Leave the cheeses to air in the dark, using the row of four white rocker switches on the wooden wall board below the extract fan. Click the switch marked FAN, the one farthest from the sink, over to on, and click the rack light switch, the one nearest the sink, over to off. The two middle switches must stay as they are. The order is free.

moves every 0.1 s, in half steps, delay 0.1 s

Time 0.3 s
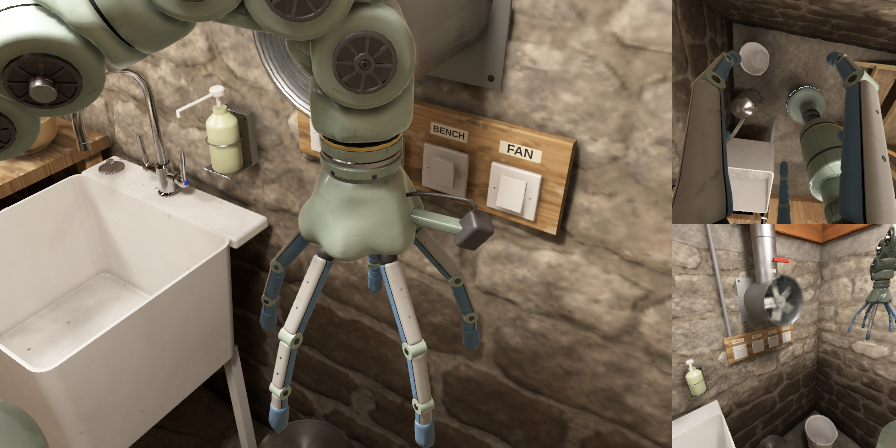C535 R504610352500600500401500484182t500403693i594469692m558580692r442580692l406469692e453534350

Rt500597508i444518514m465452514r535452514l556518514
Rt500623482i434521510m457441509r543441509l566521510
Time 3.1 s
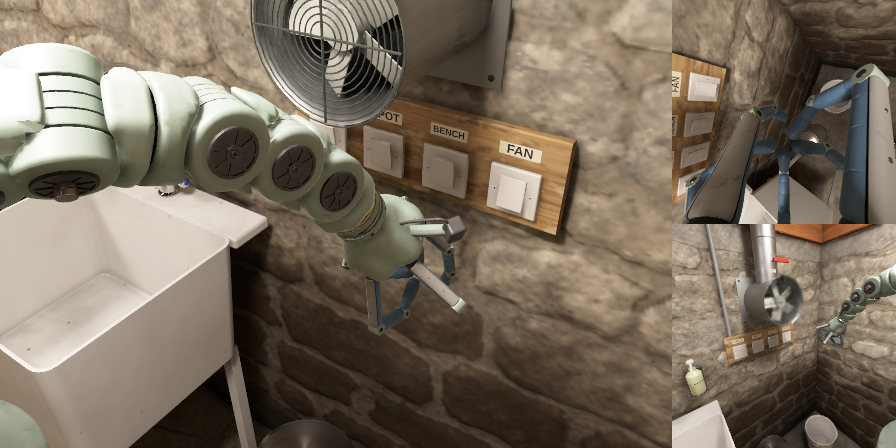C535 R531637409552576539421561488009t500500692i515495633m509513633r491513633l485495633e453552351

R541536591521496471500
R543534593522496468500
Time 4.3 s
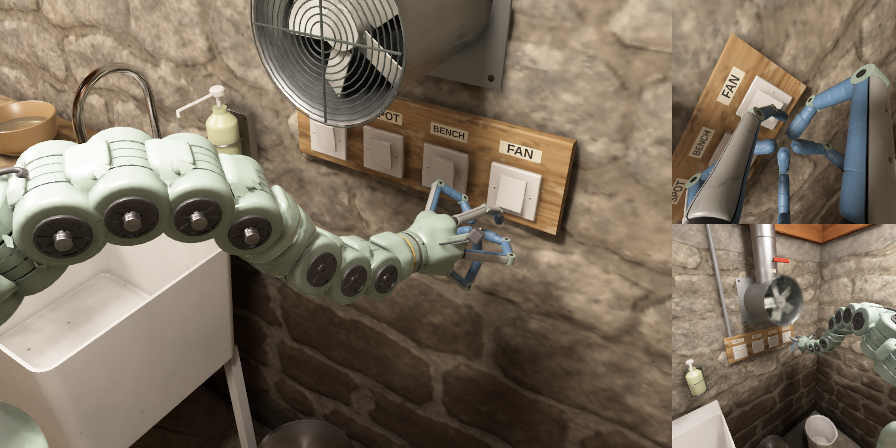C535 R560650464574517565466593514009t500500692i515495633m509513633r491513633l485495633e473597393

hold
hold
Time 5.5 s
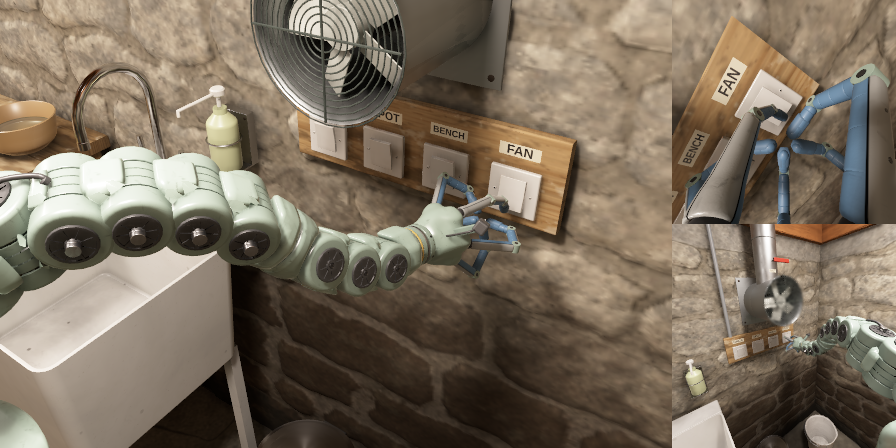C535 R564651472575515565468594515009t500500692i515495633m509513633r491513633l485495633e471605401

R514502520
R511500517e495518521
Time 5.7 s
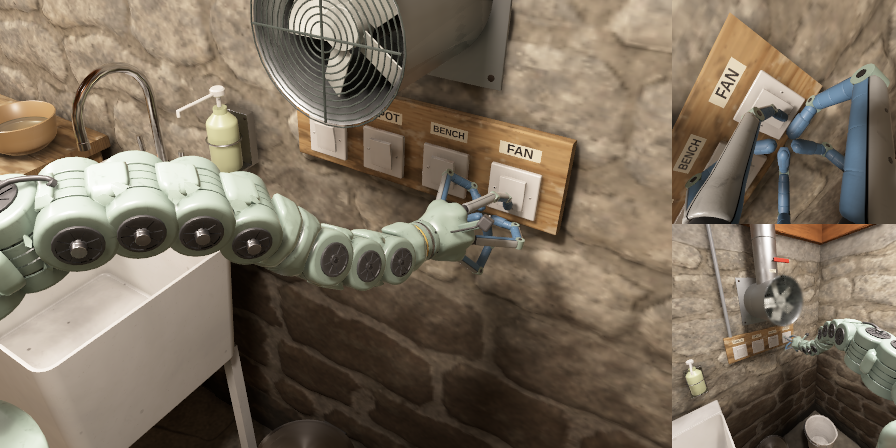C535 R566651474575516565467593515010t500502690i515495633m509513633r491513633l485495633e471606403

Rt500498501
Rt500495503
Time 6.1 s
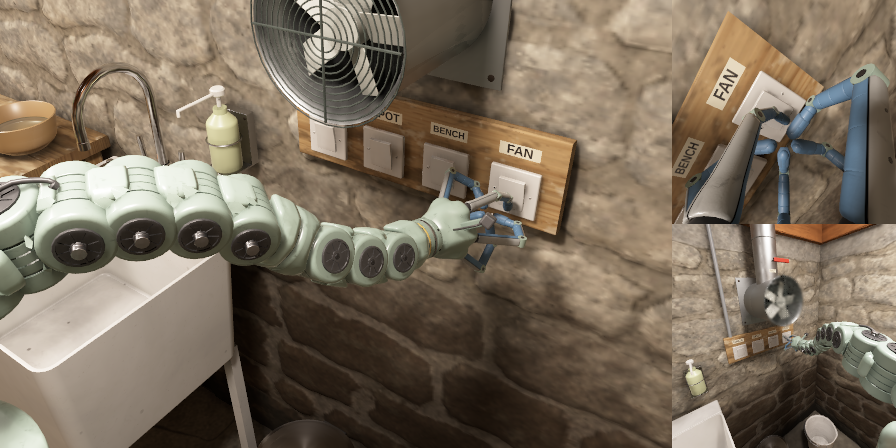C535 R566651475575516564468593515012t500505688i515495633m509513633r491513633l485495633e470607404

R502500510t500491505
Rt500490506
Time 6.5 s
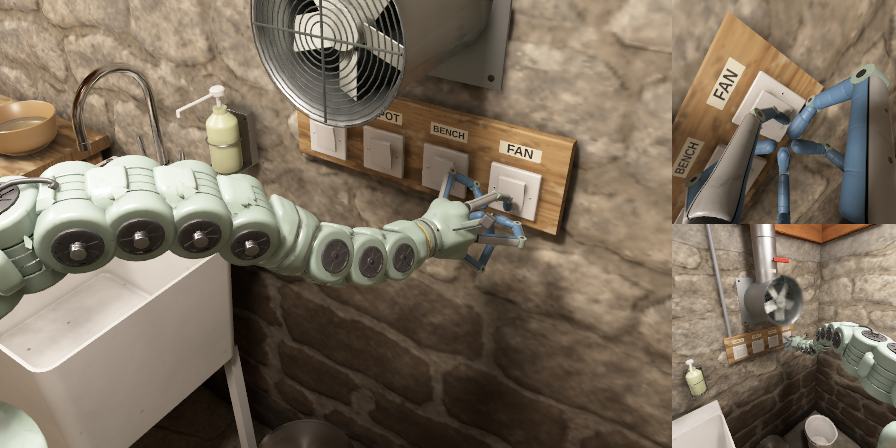C535 R566651475575516564468593515011t500504689i515495633m509513633r491513633l485495633e470607404

R487498488t500488506
R462492484t500489505
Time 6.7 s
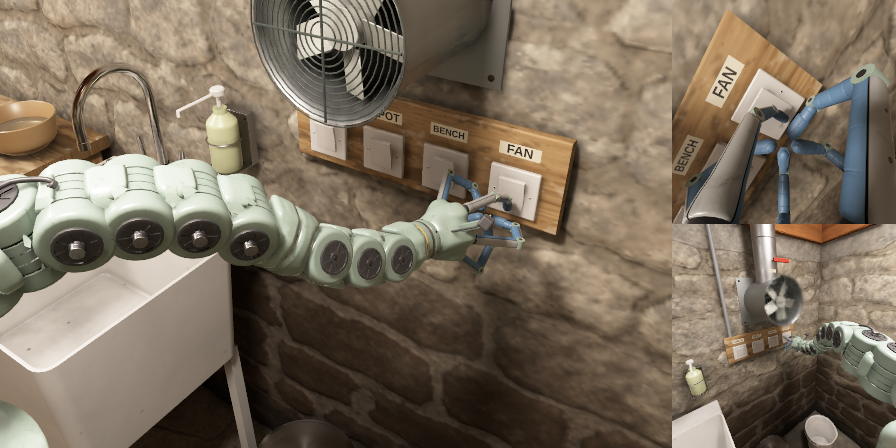C535 R565652474575516565468593515012t500496694i515495633m509513633r491513633l485495633e470606402

R436490490502498499500t500498501
R414494509503494501500t500506497
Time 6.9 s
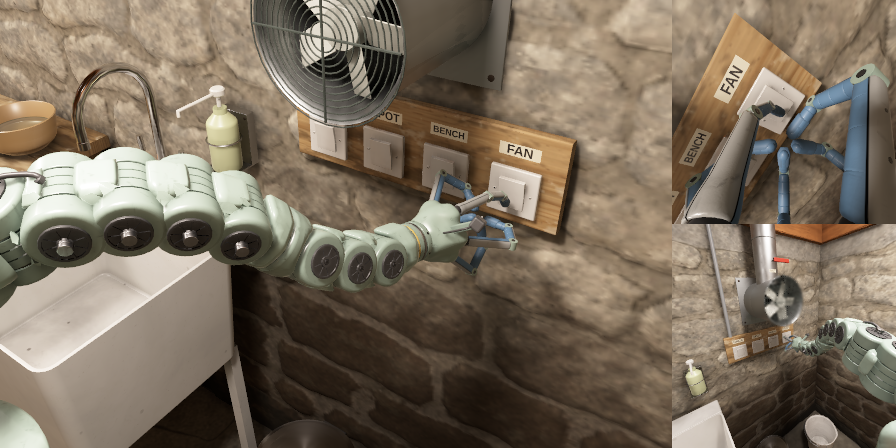C535 R558650472575515565468593515014t500492695i515495633m509513633r491513633l485495633e467603399

R407492526505490502500t500507497
R403492539506486504500t500505498
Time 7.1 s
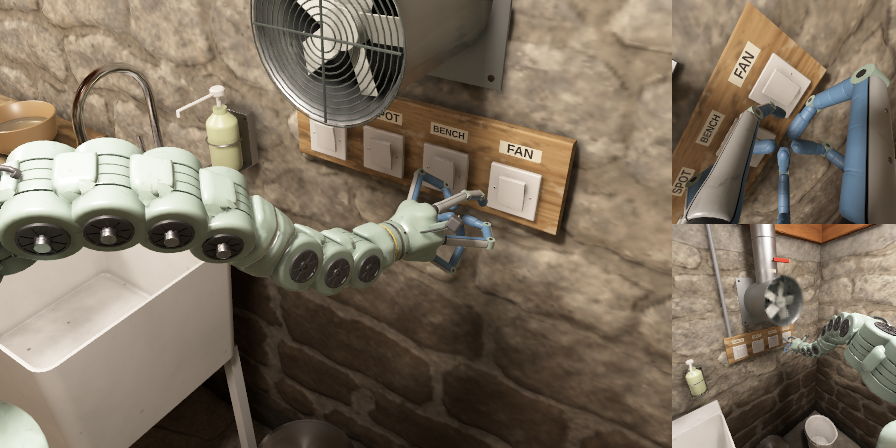C535 R549650475573515567467593516010t500498693i515495633m509513633r491513633l485495633e463601397

R406488546508484505500t500502499
R411490546508482505500e491484493
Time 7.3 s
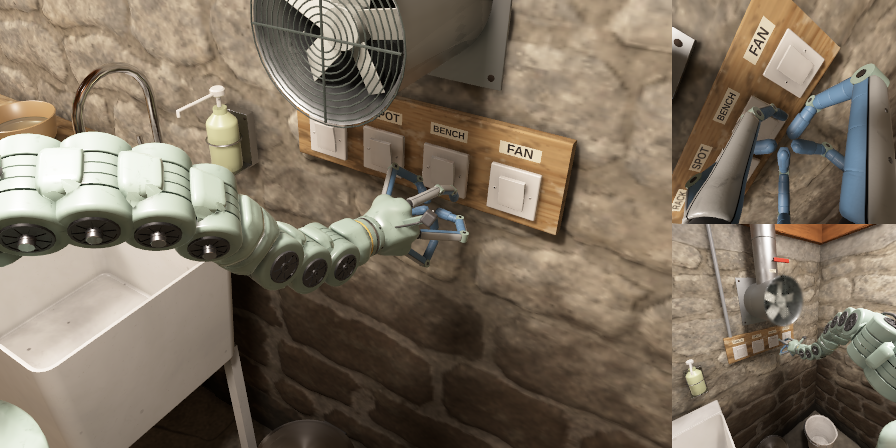C535 R539648479569514571464592516009t500499692i515495633m509513633r491513633l485495633e461599396

R410488551508478505500e497484499
R415488551510478505500e495488504
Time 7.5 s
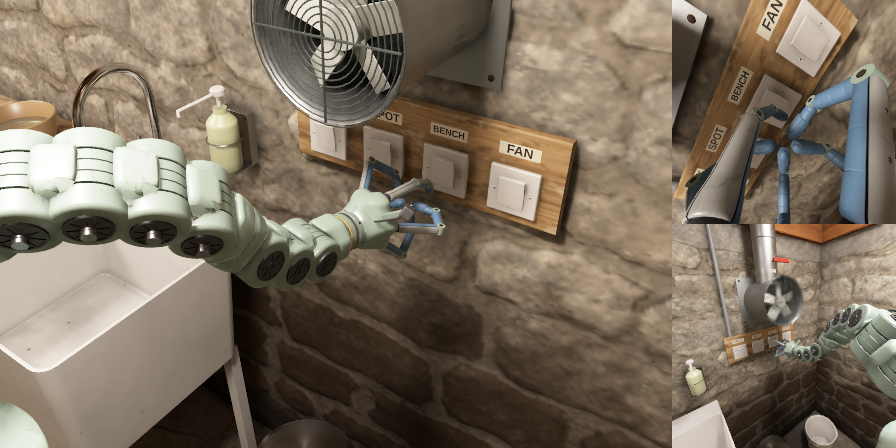C535 R529647485564513576461591517009t500500692i515495633m509513633r491513633l485495633e460597396

R413490554511476507500
R417490557511476507500
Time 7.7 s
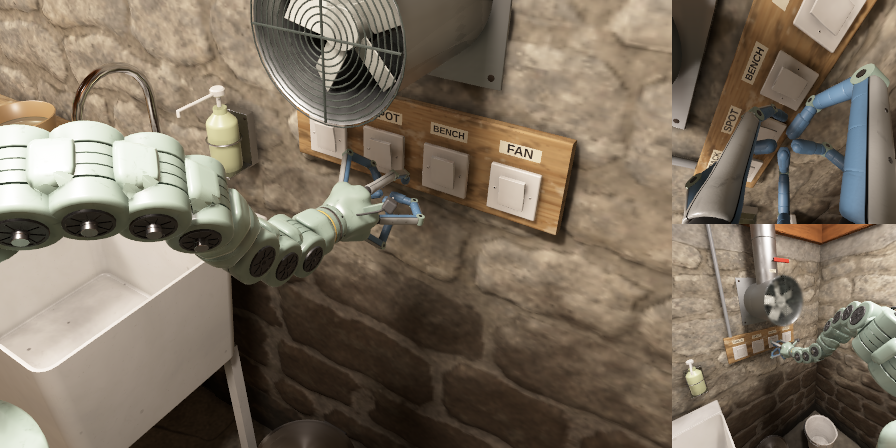C535 R519646491557512581458589517009t500500692i515495633m509513633r491513633l485495633e459597397

R419490556511478507500
R418490561508478505500
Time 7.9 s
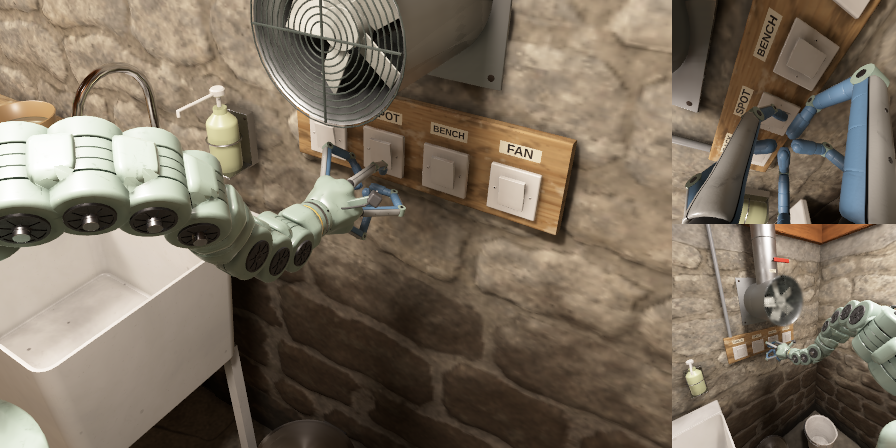C535 R510645498550509586455587517009t500500692i515495633m509513633r491513633l485495633e458597399

R421490564508480505500
R427492566508482505500
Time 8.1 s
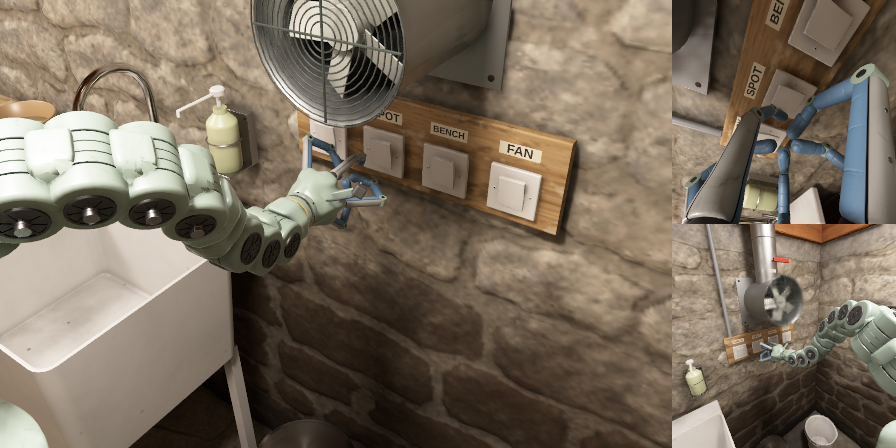C535 R502643505544508589452586516009t500500692i515495633m509513633r491513633l485495633e456596403

R428492570506484504500
R439492570505488502500
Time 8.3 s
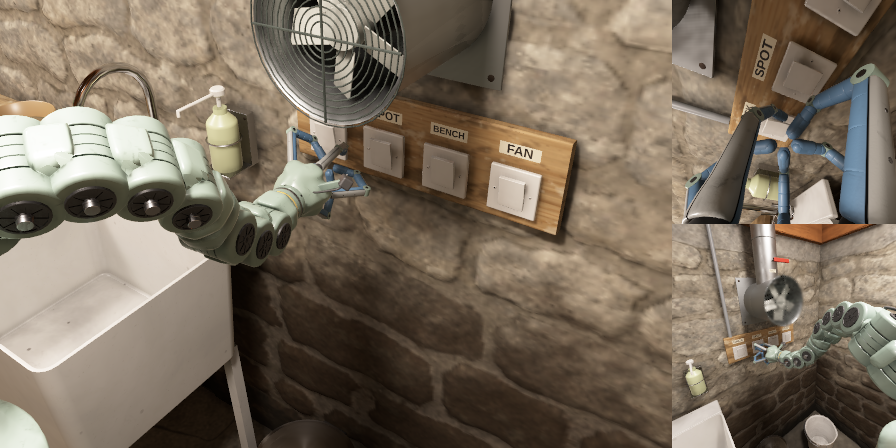C535 R494643512538507592449585515009t500500692i515495633m509513633r491513633l485495633e452597408

R452490565505492502500
R472492557
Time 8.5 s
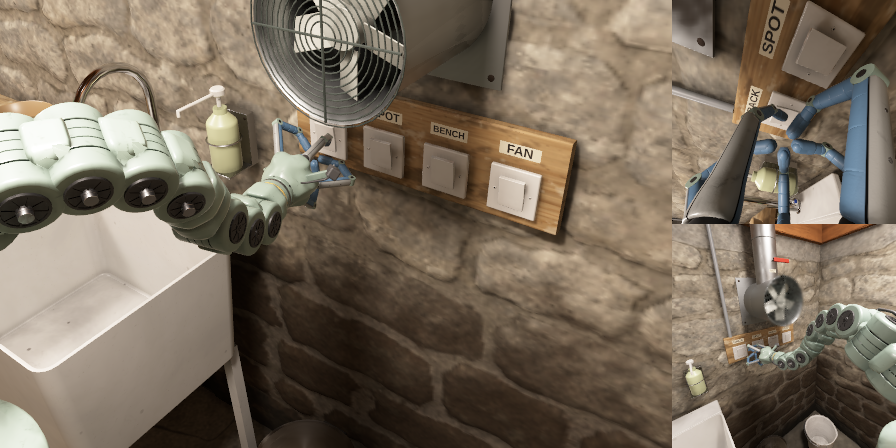C535 R488642520535505593448584515009t500500692i515495633m509513633r491513633l485495633e449597414

R489494549
R502498540500500500500
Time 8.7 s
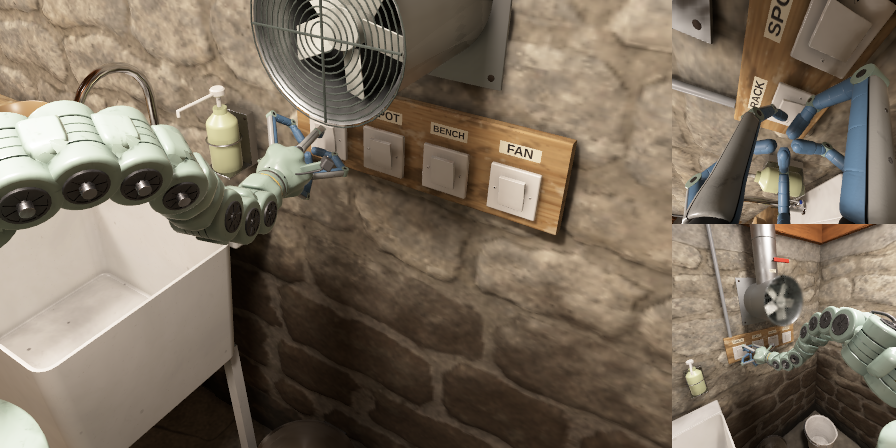C535 R486641525535505594448584515009t500500692i515495633m509513633r491513633l485495633e446598419

R513498529
R514500520
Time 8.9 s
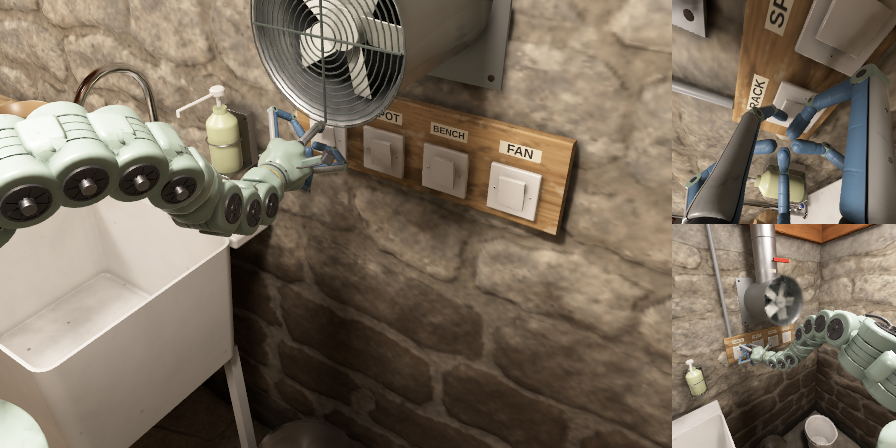C535 R488641529534505594448584514009t500500691i515495633m509513633r491513633l485495633e445599422

R512498515
R509500512
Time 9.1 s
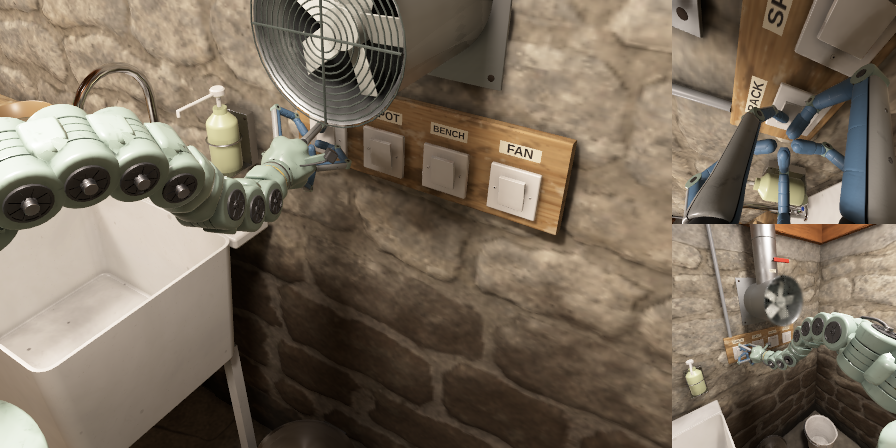C535 R489640530534505594448584515011t500503689i515495633m509513633r491513633l485495633e444600423

R505502507t500496503
Rt500495504
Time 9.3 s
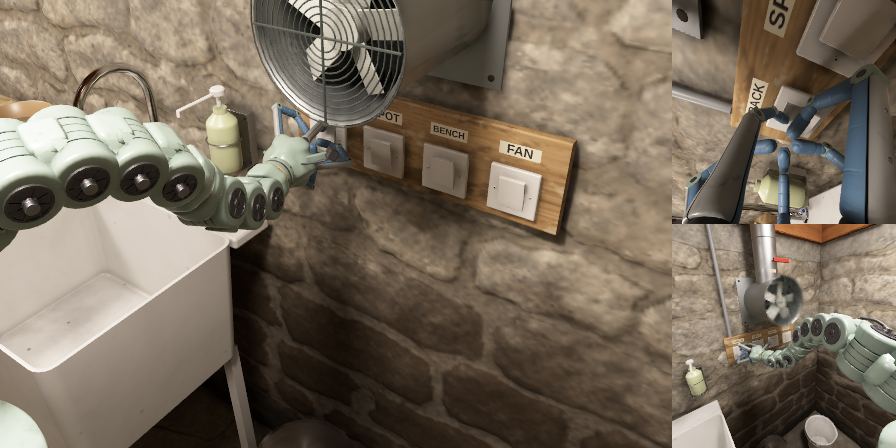C535 R489640530534505594448584515011t500504689i515495633m509513633r491513633l485495633e444600424

Rt500494504
Rt500492505
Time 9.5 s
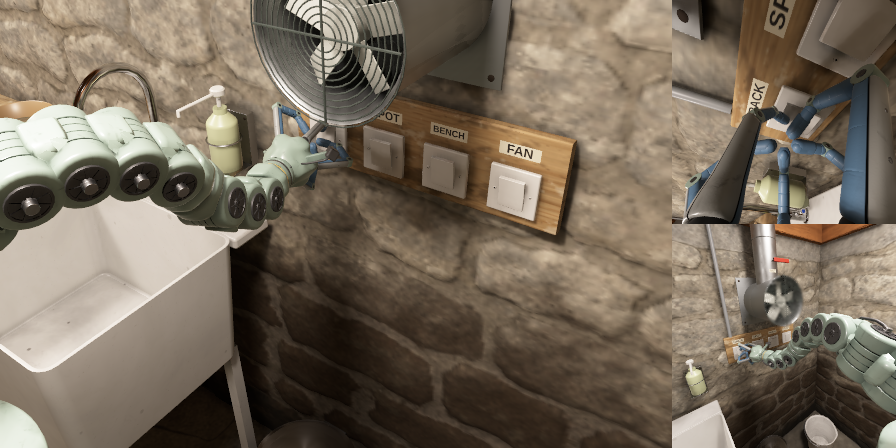C535 R489640530534505594448584515012t500504689i515495633m509513633r491513633l485495633e444599423

Rt500491505
hold
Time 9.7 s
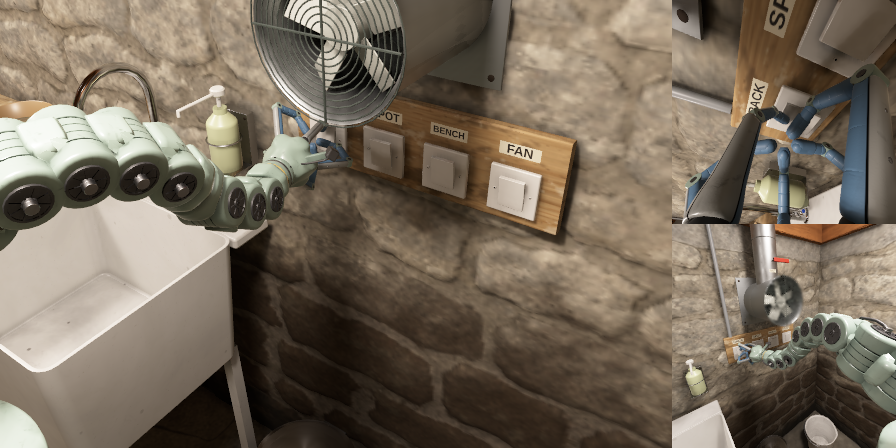C535 R489640530534505594448584515011t500504689i515495633m509513633r491513633l485495633e444600423

R499504496t500490506
R489504481t500489506
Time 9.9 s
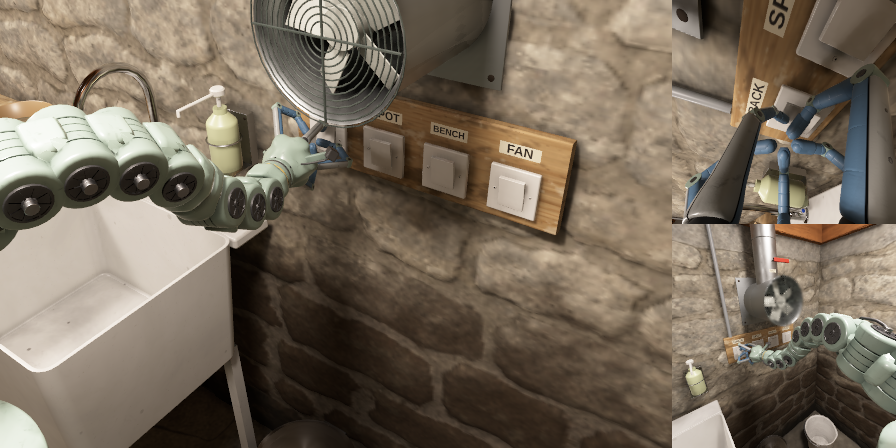C535 R488641529534505594448584515009t500501691i515495633m509513633r491513633l485495633e444599423

R474496460e511480466
R458486439t500501499e517468442
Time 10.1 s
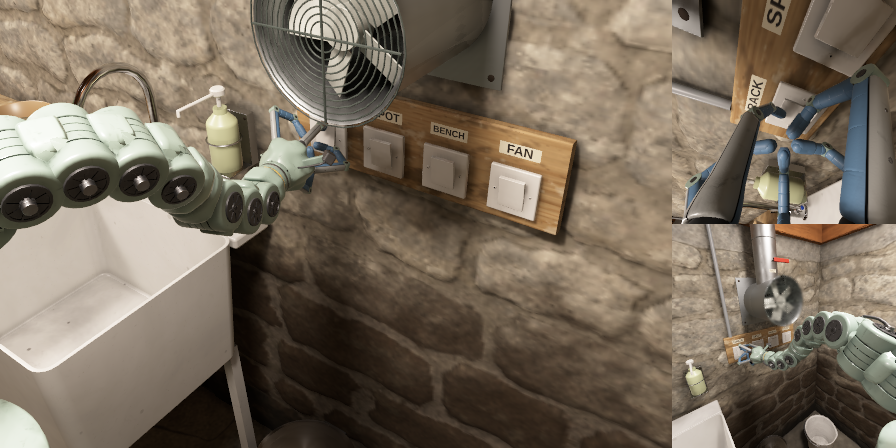C535 R486641526535505594448584515013t500493695i515495633m509513633r491513633l485495633e445598419

R450480429t500506497e519466426
R450470429t500506497
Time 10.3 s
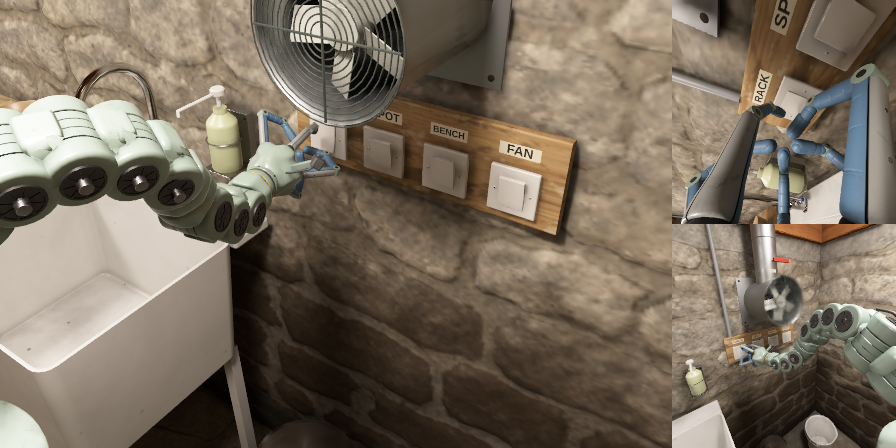C535 R481639518536505593448584515011t500497693i515495633m509513633r491513633l485495633e447594412

R453464437
R461468446
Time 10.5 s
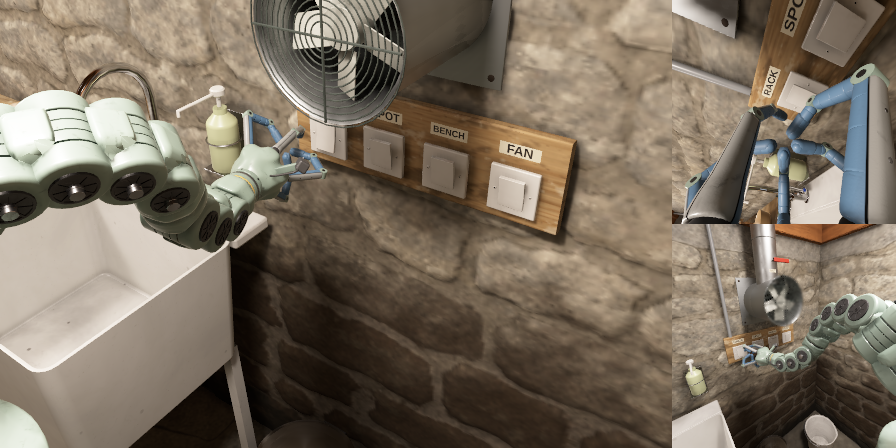C535 R476635511536505593448584516009t500500692i515495633m509513633r491513633l485495633e448591404

R472478466
R488490485e504488488
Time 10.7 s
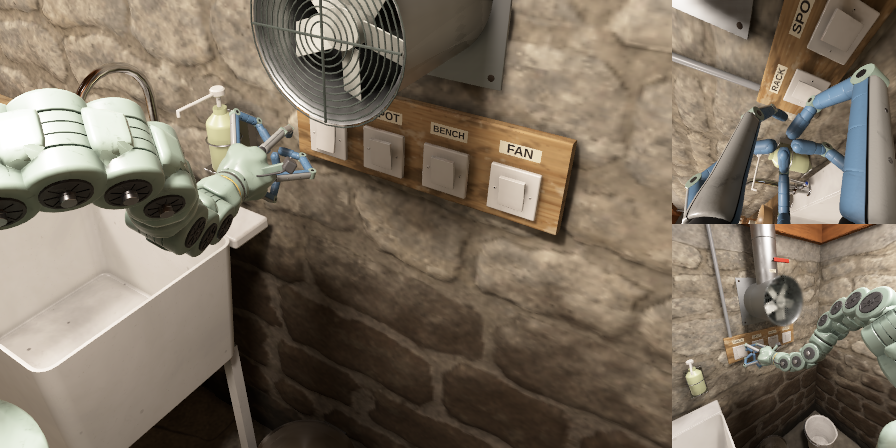C535 R473632507536505593448584515009t500500692i515495633m509513633r491513633l485495633e449589400

R497498497
hold
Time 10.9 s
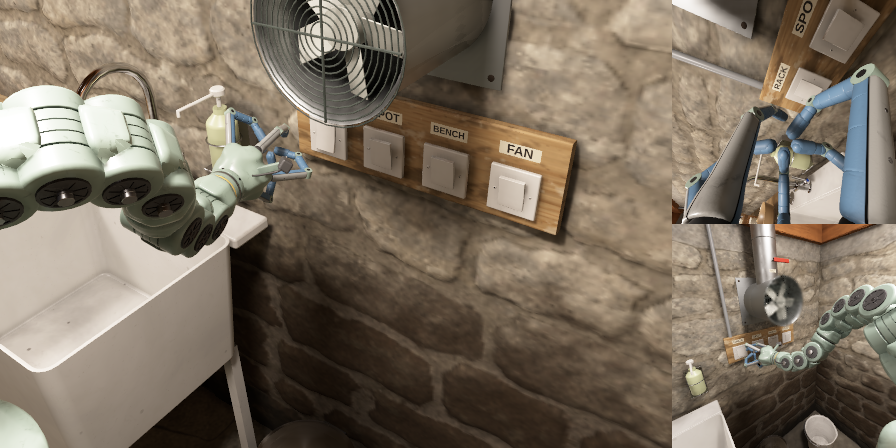C535 R472632507535505594448584515009t500500692i515495633m509513633r491513633l485495633e449588400

hold
hold
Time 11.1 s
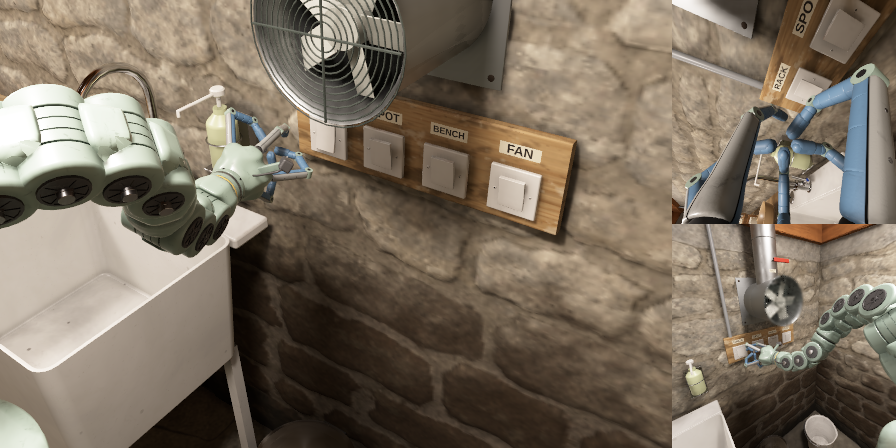C535 R472632506535505594448584515009t500500692i515495633m509513633r491513633l485495633e449588400

hold
hold
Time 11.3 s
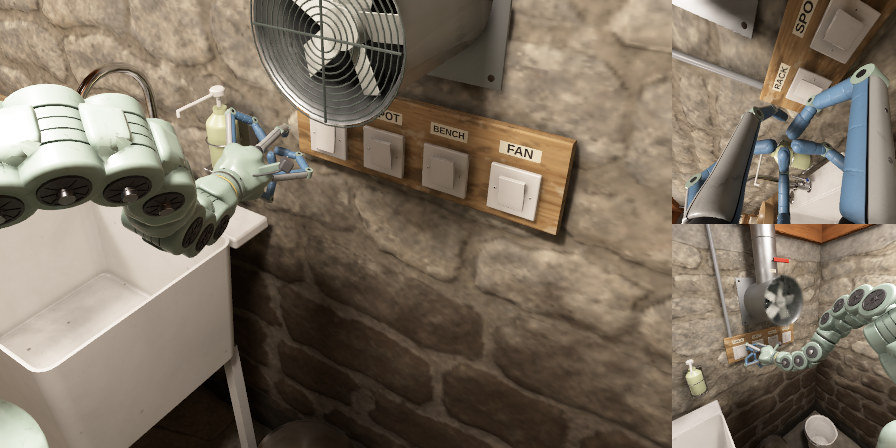C535 R472632506535505594448584515009t500500692i515495633m509513633r491513633l485495633e449588400

Rm500500501r500500501
Rt500488504i504499514m502503514r498503514l496499514
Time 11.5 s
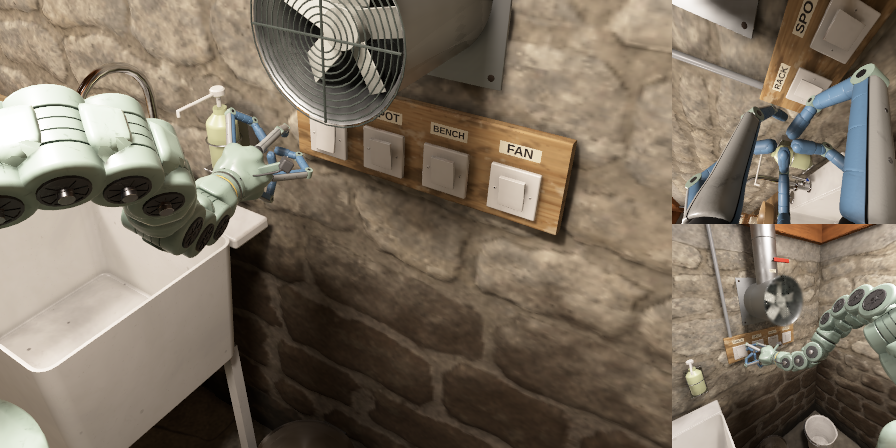C535 R472632506535505594448584515009t500500692i515495633m509513633r491513633l485495633e449588400

Rt500457509i523493542m514519542r486519542l477493542
Rt500433506i556482554m534547554r466547554l444482554
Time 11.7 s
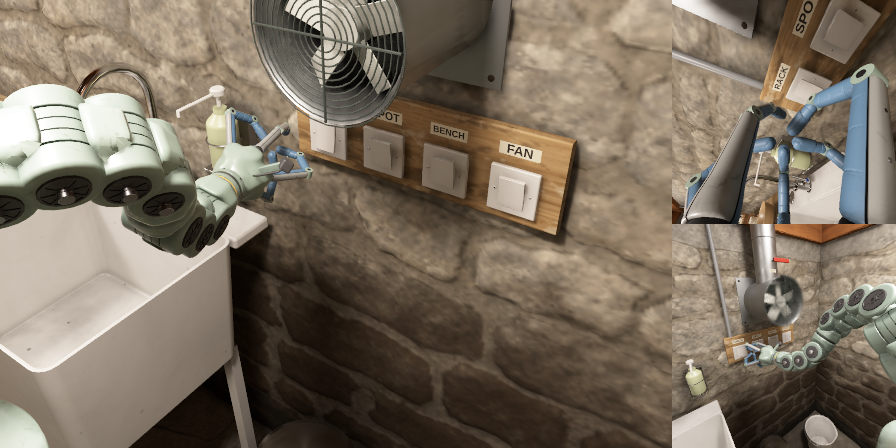C535 R472632506535505594448584515033t500480698i523493656m514519656r486519656l477493656e449588400

Rt500425495i567478537m541557537r459557537l433478537
Rt500447491i544486513m528538513r472538513l456486513
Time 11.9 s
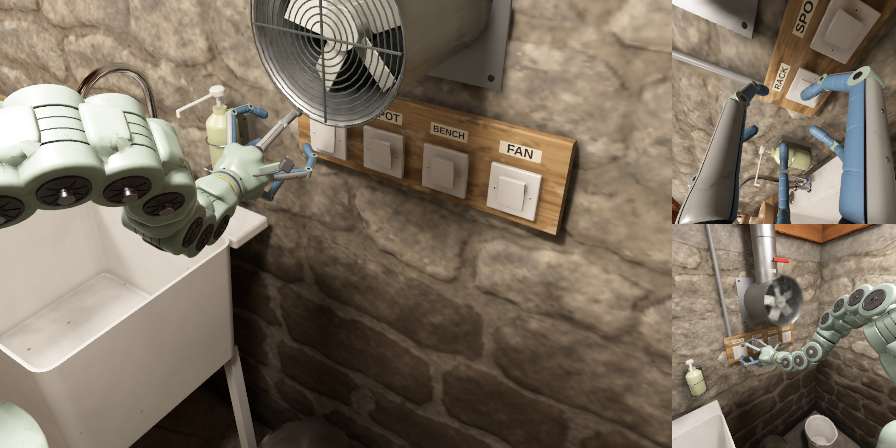C535 R472632506535505594448584515138t500426698i573476692m544561692r456561692l428476692e449588400

Rt500474493i523493500m514520500r486520500l477493500
hold
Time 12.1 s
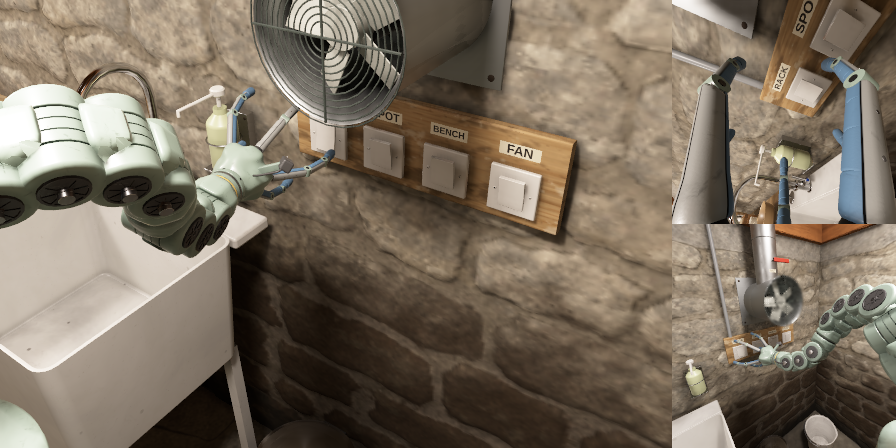C535 R472632506535505594448584515181t500401693i591471692m556577693r444577693l409471692e449588400

Rt500497499m503504499r497504499
Rt500499500
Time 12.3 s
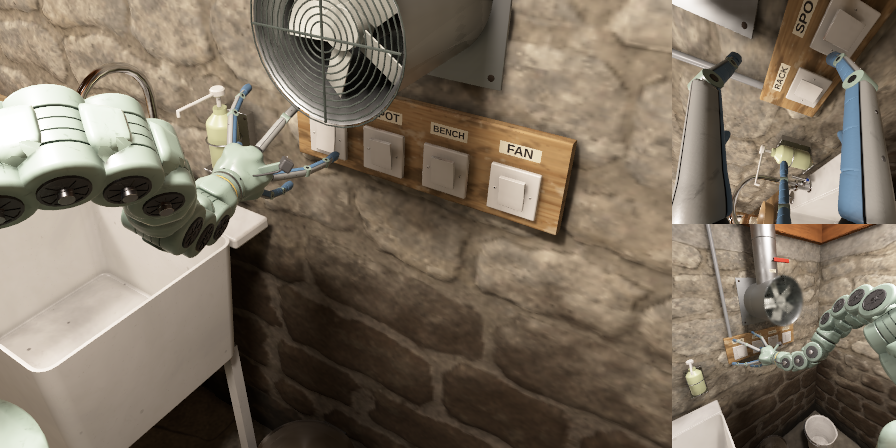C535 R472632506535505594448584515182t500399692i595469692m559581692r441581692l405469692e449588400

hold
Rt500501500
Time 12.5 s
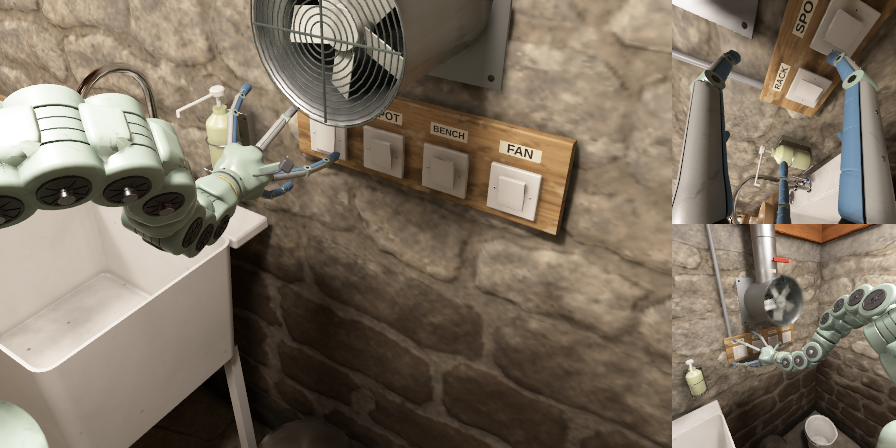C535 R472632506535505594448584515182t500399692i595469692m559581692r441581692l405469692e449588400

hold
hold
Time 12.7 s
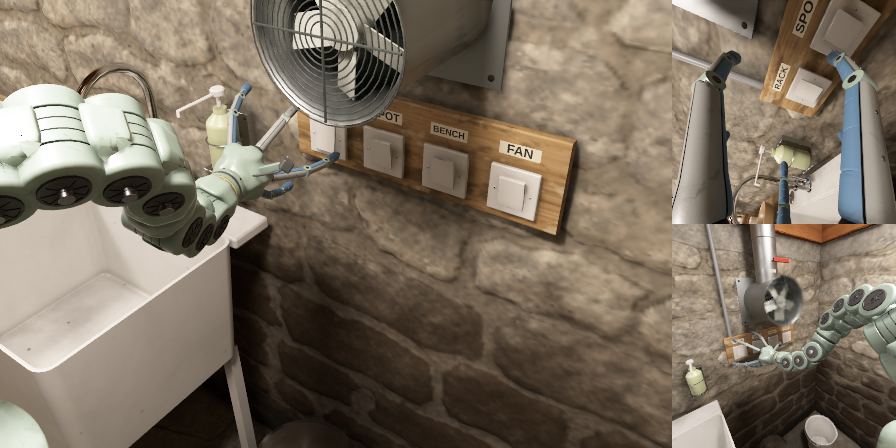C535 R472632506535505594448584515182t500400692i595469692m559581692r441581692l405469692e449588400

hold
hold
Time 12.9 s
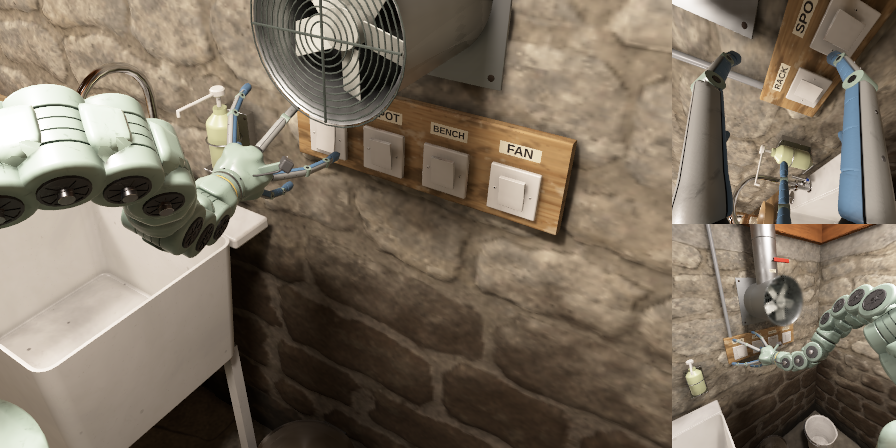C535 R472632506535505594448584515182t500400692i595469692m559581692r441581692l405469692e449588400

hold
hold
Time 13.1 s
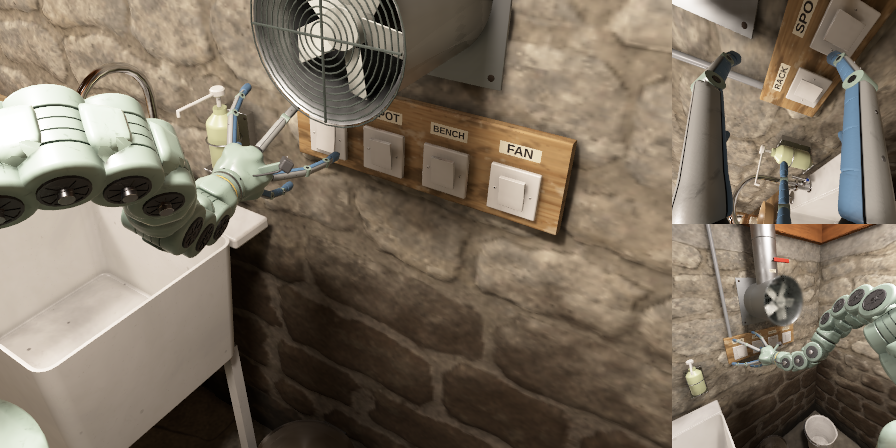C535 R472632506535505594448584515182t500400692i595469692m559581692r441581692l405469692e449588400

hold
hold
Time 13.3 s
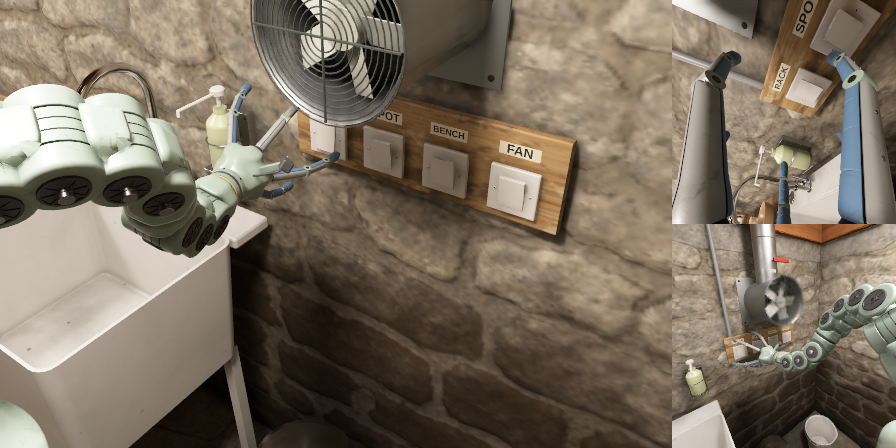C535 R472632506535505594448584515182t500400692i595469692m559581692r441581692l405469692e449588400

hold
hold
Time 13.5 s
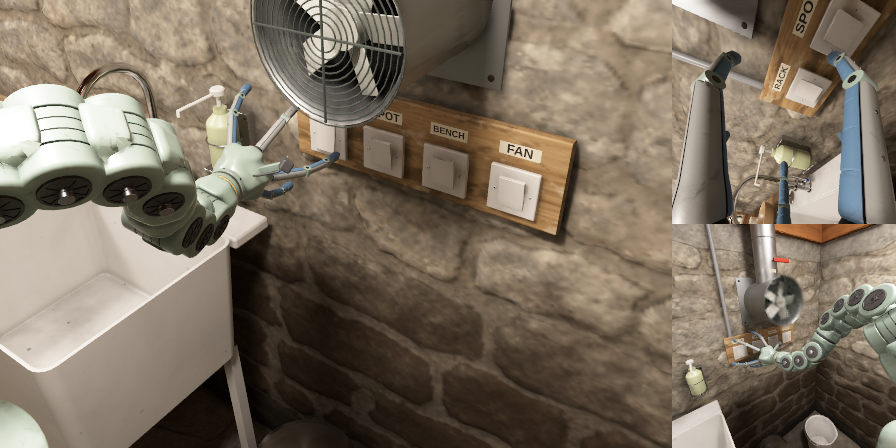C535 R472632506535505594448584515182t500400692i595469692m559581692r441581692l405469692e449588400

hold
hold
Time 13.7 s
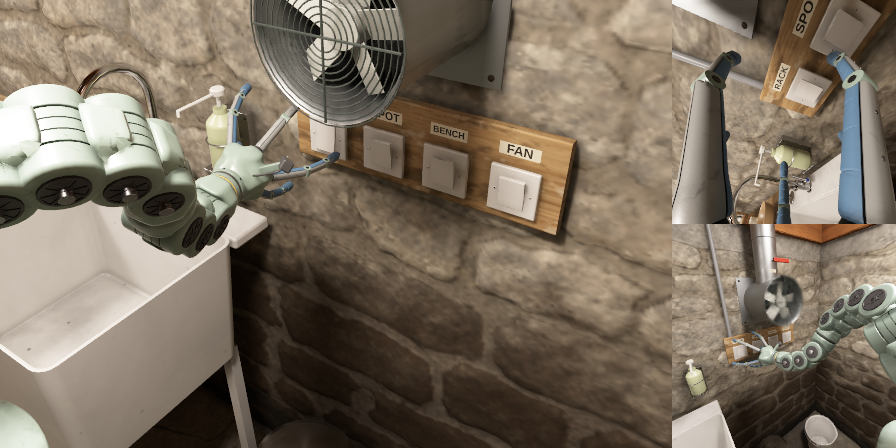C535 R472632506535505594448584515182t500400692i595469692m559581692r441581692l405469692e449588400

hold
hold
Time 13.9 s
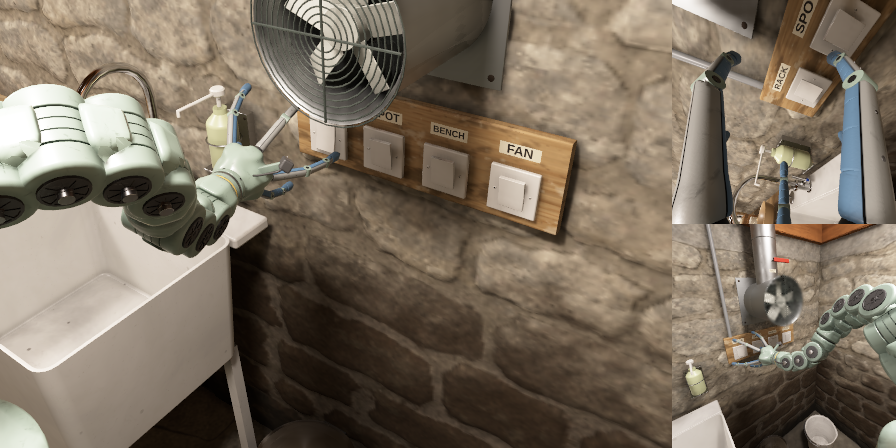C535 R472632506535505594448584515182t500400692i595469692m559581692r441581692l405469692e449588400

hold
hold
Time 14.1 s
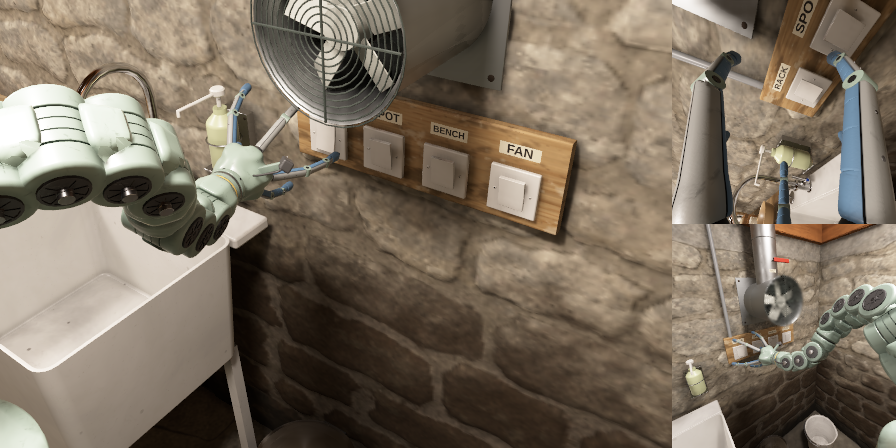C535 R472632506535505594448584515182t500400692i595469692m559581692r441581692l405469692e449588400

hold
hold
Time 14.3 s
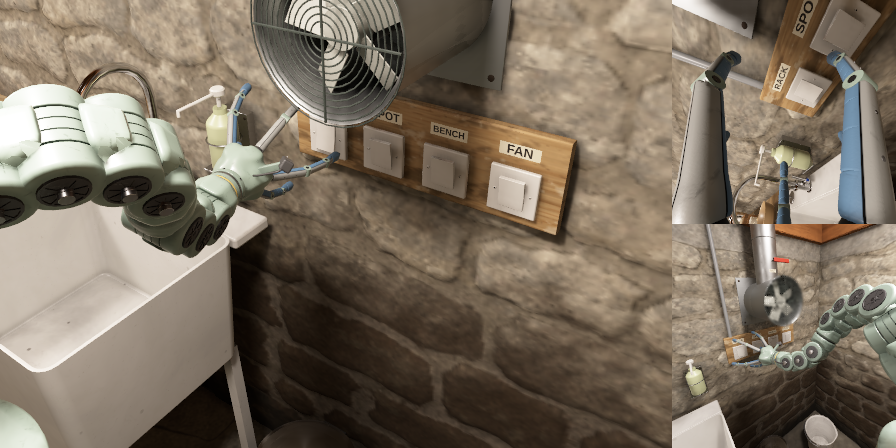C535 R472632506535505594448584515182t500400692i595469692m559581692r441581692l405469692e449588400

hold
hold
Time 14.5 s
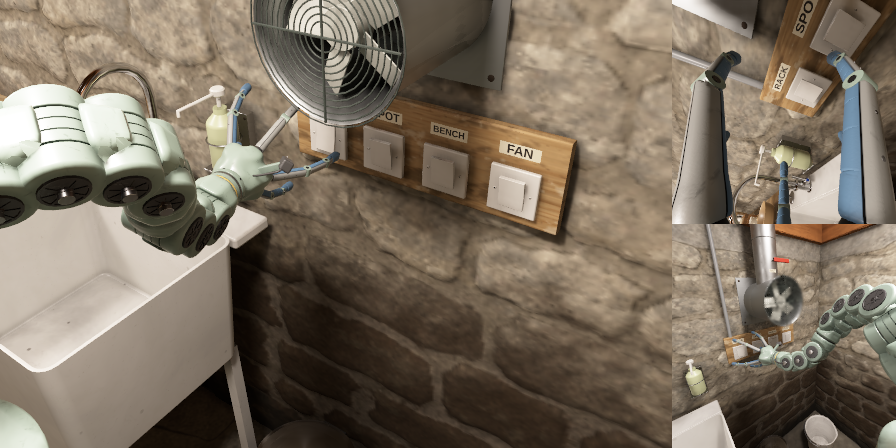C535 R472632506535505594448584515182t500400692i595469692m559581692r441581692l405469692e449588400

hold
hold
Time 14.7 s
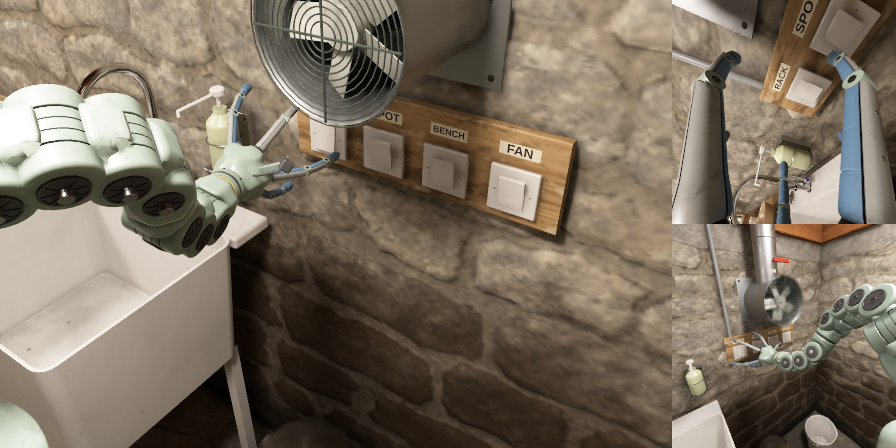C535 R472632506535505594448584515182t500400692i595469692m559581692r441581692l405469692e449588400

hold
hold
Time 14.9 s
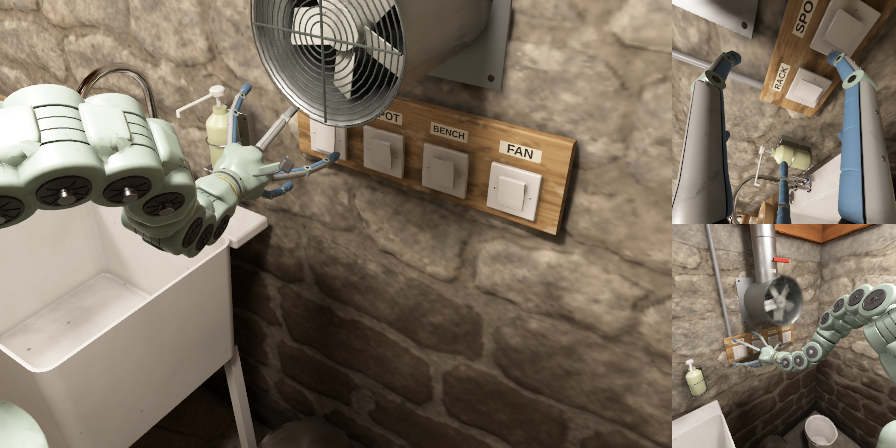C535 R472632506535505594448584515182t500400692i595469692m559581692r441581692l405469692e449588400

hold
hold
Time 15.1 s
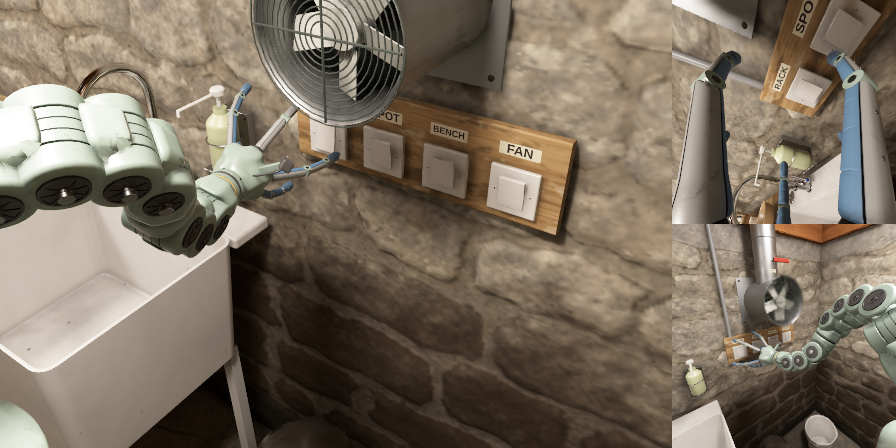C535 R472632506535505594448584515182t500400692i595469692m559581692r441581692l405469692e449588400

hold
hold
